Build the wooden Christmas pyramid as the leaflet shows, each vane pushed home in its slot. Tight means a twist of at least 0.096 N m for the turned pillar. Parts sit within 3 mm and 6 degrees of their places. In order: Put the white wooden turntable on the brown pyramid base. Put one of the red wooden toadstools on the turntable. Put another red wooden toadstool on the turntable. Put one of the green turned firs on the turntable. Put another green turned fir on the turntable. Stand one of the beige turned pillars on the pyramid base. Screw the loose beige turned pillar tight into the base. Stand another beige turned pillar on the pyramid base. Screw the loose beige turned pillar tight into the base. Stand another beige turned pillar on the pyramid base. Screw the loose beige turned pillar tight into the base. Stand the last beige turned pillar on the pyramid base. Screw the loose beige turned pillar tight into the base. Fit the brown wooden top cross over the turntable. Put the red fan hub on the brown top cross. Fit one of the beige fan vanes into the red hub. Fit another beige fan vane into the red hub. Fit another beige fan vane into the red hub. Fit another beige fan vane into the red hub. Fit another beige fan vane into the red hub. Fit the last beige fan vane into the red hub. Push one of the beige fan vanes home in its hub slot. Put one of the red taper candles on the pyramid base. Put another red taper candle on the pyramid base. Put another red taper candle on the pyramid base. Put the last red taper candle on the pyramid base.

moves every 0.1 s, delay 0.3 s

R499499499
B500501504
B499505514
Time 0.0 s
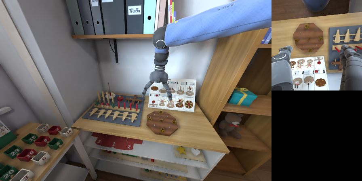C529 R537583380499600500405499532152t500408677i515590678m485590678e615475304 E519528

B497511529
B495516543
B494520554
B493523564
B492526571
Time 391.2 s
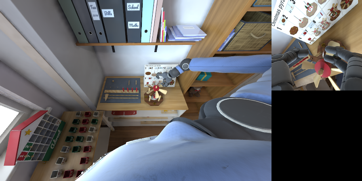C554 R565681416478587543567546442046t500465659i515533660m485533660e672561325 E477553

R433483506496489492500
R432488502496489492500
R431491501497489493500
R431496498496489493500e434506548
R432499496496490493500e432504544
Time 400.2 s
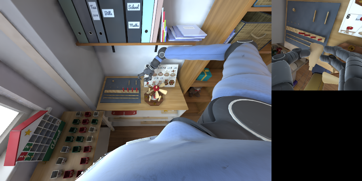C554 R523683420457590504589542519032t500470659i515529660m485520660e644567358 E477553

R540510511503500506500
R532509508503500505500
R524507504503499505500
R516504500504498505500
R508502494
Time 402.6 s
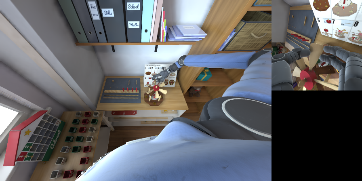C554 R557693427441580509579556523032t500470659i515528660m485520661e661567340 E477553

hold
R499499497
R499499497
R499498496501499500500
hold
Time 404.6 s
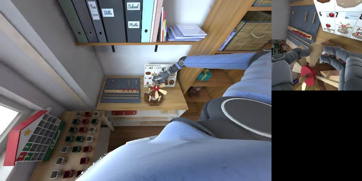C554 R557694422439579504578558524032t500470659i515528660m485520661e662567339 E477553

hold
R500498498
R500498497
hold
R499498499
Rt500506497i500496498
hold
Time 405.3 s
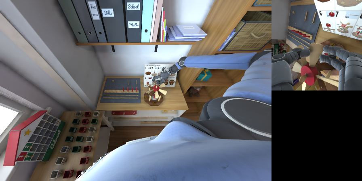C554 R557694421439579504578558524032t500470659i515528660m485520661e662567339 E477553

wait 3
R500499500499501499500t500505497m500497499
R500500502498501499500
R500500501498502500500
R500499500t500505498
R500498500
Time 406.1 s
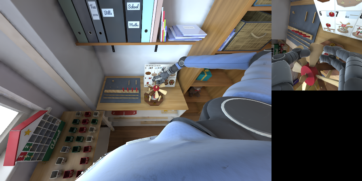C554 R557694422440580504578558523032t500470659i515528660m485520661e662567339 E477553

R499498501
hold
hold
hold
R500498497t500504498i500497499m500498499
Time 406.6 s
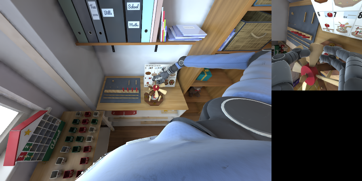C554 R557694423440580504579558520032t500470659i515528660m485520661e661568340 E477553

Rt500501500i500499500m500499500
Rt500499500i500501500m500501500
Rt500498500i500502500m500502500
Rt500496500i500504500m500504500
Rt500495500i500506500m500508500
Rt500498500i500502500m500510500
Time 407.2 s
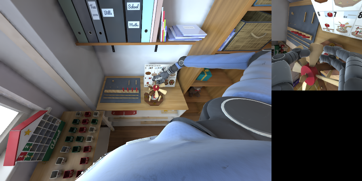C554 R557694423440580504579558521033t500469659i515529660m485520661e661567340 E477553

hold
R500498500t500498501i500502501m500509501
R502494504m500506501
R505489509501501499500
R503488508502501496500
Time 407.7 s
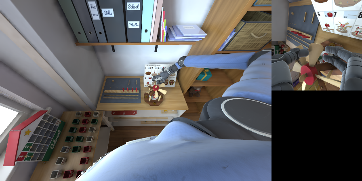C554 R557694423440580504579558520044t500466659i515533660m485531661e661567340 E477553

R498489504504501491500
R485487497507502484500
R474483492509504479500
R469481489511504476500
R470481491511504475500
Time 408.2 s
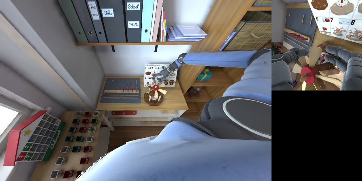C554 R558690426447585508584550521049t500464660i515535661m485535662e661566340 E477553

R473483493510504477500
R478486494509503480500e463501536
R483488495508502484500e466500531
R487490496506502487500e471501526
R493494496503502492500e479501517
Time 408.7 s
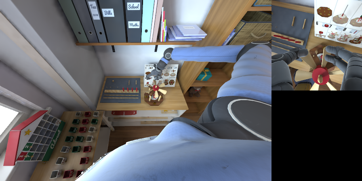C554 R545682423485595527597510520050t500463660i515535661m485536662e651565352 E477553

hold
R499499498
hold
hold
hold
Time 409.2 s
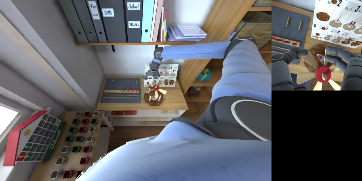C554 R542679422500594534598494518050t500463660i515535661m485536662e640565362 E477553

Rt500498502i500503502m500502502
Rt500486512i500514512m500514511
Rt500472517i500534518m500534517
Rt500454514i500544514m500544514
Rt500460506i500539506m500538506
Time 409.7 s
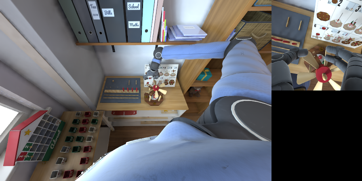C554 R541679422500594534598494518050t500463660i515536662m485536662e639565362 E477553

Ri500522500
Rt500489498i500510499m500510499
hold
hold
R495493496499506501500t500508500i500492500m500491500
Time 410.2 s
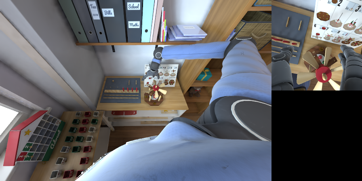C554 R541679422500594534598494518152t500411678i515589679m485588679e639565362 E477553

R490487494498514503500t500512500i500488500m500488500
R485484492497522504500t500511499m500489499
R483484491496526504500t500509499i500491499m500490499e480496516
R484485491496529505500t500507499i500490499m500489499e476483518
R487487492496531505500t500506500i500489500m500488500e477471518
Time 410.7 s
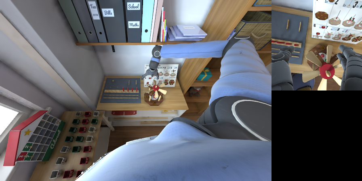C554 R539676421501595532600497504140t500418677i515581679m485580679e637565364 E477553

R489489492497531505500t500506500i500489500m500488500
R491491493497531504500t500507500i500488500m500487500e475465516
R493495493498531504500t500507500i500489500m500488500e474458515
R494493495499533504500t500508500i500488500m500488500e478469512
R494496493498534503500t500508500i500488500m500488500e482482509
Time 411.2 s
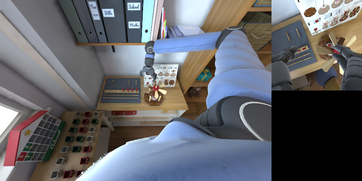C554 R533671416507597523588505453114t500428677i515566678m485564678e626557372 E477553

R495496494499532503500t500509500i500488500m500488500e483486508
R496499494500531502500t500509500i500488500m500488500e485493507
R496498494500531502500t500510500i500488500m500495500
R496499493500532501500t500509500i500495500m500495500e488498506
R496499494500532501500t500512500i500495500m500496500e483492507
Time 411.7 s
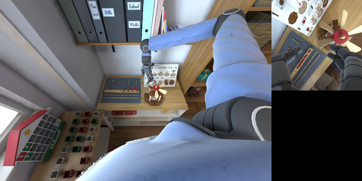C554 R530670414512598516547508412084t500441677i515548678m485546678e615542378 E477553

R495499494501531500500t500512500e483494507
R496500493501531499500t500501500m500499500e486500506
R497499493502531499500t500503499i500495499m500495499e483493506
R498500493502532499500t500501500i500499500m500499500e485491505
R498499492502531498500t500506500i500498500m500498500e486498505
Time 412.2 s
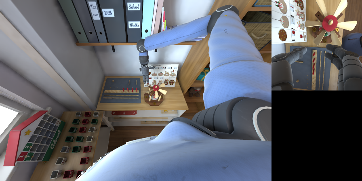C554 R528670411517598508491509401060t500457677i515539678m485538678e608539382 E477553

R498501492502531497500t500503500i500501500m500501500e483499506
R497501492502531496500i500499500m500499500e481492506
R497501492502531496500t500501500i500501500m500501500e482497506
R498500491503531496500e483497505
R498500491503531495500e482494505
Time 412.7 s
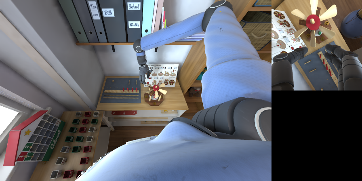C554 R527671407522597500439514422055t500460676i515537678m485537678e600536384 E477553

R498501491503531495500e485498504
R498502491503531494500e488504504
R499503490503531493500e481498505
R499503490504530493500e483498504
R499503491504530492500e487506504
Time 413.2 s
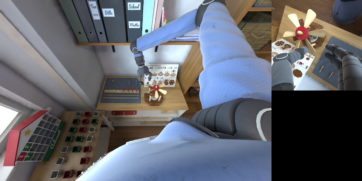C554 R527672403527596490408523468054t500461676i515537678m485537678e591532387 E477553

R501506490504530491500e491513504
R501507490504529490500e484507505
R502509490505529490500e481503504
R503510490505527489500e484506504
R504512490505525489500e489514504
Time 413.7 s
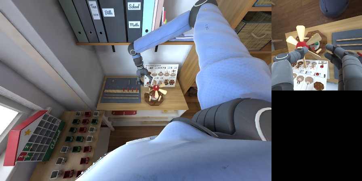C554 R527675398533592479410537523054t500461676i515537678m485537678e584534389 E477553

R505512492505522490500e490516504
R505512492504518491500e488511503
R504510494503514493500e482502503
R503508495503511494500e487502502
R503506496502506497500e494504501
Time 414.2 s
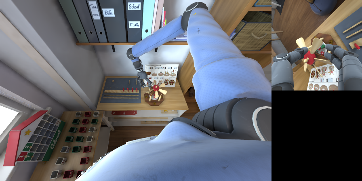C554 R530682394538588471438548562054t500461676i515537678m485537678e577538391 E477553

R504508495
R503502497
R501500498500500500500
hold
hold
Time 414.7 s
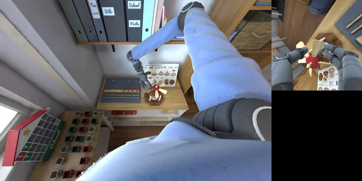C554 R532685392540586468450550571054t500461676i515537678m485537678e573538391 E477553

hold
hold
hold
R499504496502499498500
R499510493503498497500
R501513492503498497500
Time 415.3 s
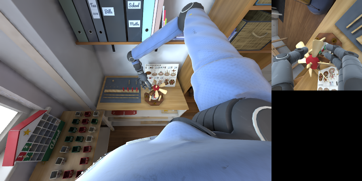C554 R532685392540586468450550571054t500461676i515537678m485537678e573538391 E477553

R503511494502499498500
R503509495501499499500
R503507496
R502503497
R501500498
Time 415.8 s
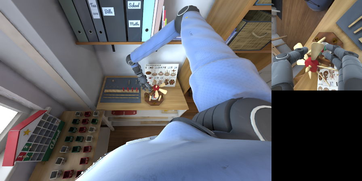C554 R533691390544585472450549571054t500461676i515537678m485537678e569542392 E477553

hold
Rt500504500i500496500m500496500
Ri500495500
Rt500505500i500495500m500496500
Rt500504500i500495500m500496500
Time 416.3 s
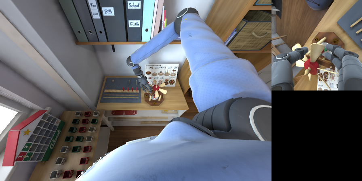C554 R534693389544585472450549571054t500461676i515537678m485537678e569543392 E477553

Rt500505500i500495500m500496500
Rt500504500i500495500m500496500
Rt500499500i500501500m500496500
Ri500501500m500496500
Rm500496501
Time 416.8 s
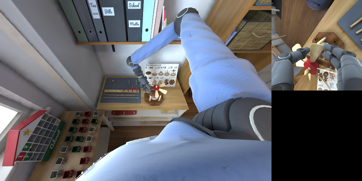C554 R534693389544585472450549571042t500467677i515531678m485531678e570543392 E477553

Rm500496501
Rm500496500
Rm500494500
Rm500494500
Rm500495500
Rm500494500
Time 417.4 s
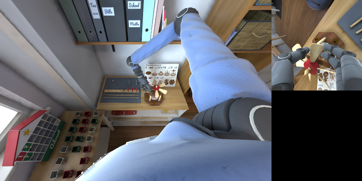C554 R534693389544585472450549571040t500466676i515532678m485525678e570543392 E477553

Rm500494500
Rm500494500
Rm500494500
Rm500494500
Rm500494499
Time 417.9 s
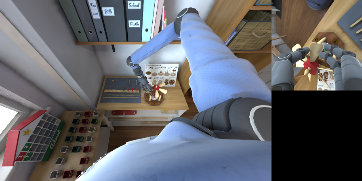C554 R534693389544585472450549571036t500466676i515532678m485517679e570543392 E477553

Rt500503499i500497499m500498498
Rt500504499
Ri500497499m500499499
Ri500498500
Rt500502500i500498500
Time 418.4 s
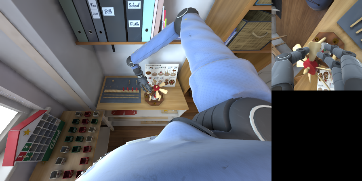C554 R534693389544585472450549571033t500466676i515531678m485510678e570543392 E477553

Rm500499500
Rt500502500i500498500m500499500
Ri500499500
Rm500499500
hold
Rt500499500i500502500m500506501
